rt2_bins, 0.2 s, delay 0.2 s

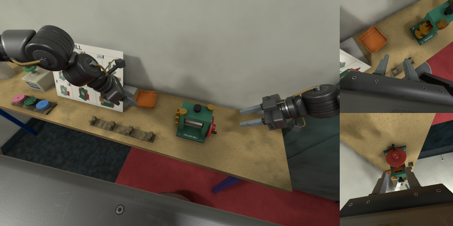R 475 -192 1033, 5 71 -70, -100 7 0, 46. L 465 247 1046, 33 -39 -86, -76 -65 0, 41. Base. Head 12 54. Camera 122 15 1484, 57 12 -81, 21 -98 0

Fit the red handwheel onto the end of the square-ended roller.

1 128 128 128 128 128 128 147 128 128 128 128 128 128 161 128 128 128 128 128
